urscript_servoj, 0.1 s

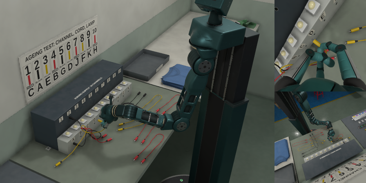R joints 23 6 108 -48 -57 -150, 439 -304 871, 9 -58 -81, -55 65 -52, 13, tips 0 29 105, 8 4 148, -6 4 148. Torso joints 646. Base. Camera 1096 1042 2009, -46 -71 -53, -85 53 3
servoj([0.3967, 0.1046, 1.8904, -0.8439, -0.9952, -2.6266])
rq_move(232)
set_thumb([0.000, 0.029, 0.105])
set_index([0.008, 0.004, 0.148])
set_middle([-0.006, 0.004, 0.148])
set_torso([0.646])
set_base([0.000, 0.000, 0.0000])

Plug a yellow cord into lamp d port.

servoj([0.4298, 0.1297, 1.8266, -0.8168, -1.0050, -2.6363])
rq_move(236)
set_index([-0.005, -0.003, 0.139])
set_middle([0.007, -0.004, 0.139])
set_base([0.000, 0.000, -0.0001])
